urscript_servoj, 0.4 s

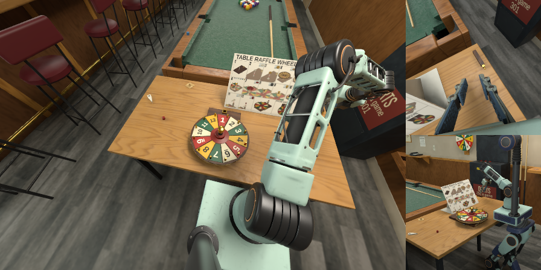R joints 5 62 -55 77 82 51 112, 651 -383 106, 49 -12 -87, -23 -97 1, 36. Torso joints 339. Base. Camera -14 152 659, 50 12 -86, 24 -97 0
servoj([0.0928, 1.0877, -0.9644, 1.3428, 1.4337, 0.8976, 1.9544])
rq_move(189)
set_torso([0.339])
set_base([0.000, 0.000, 0.0000])

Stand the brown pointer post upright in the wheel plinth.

servoj([0.3710, 1.2831, -0.8261, 0.9176, 1.5637, 0.9403, 1.7846])
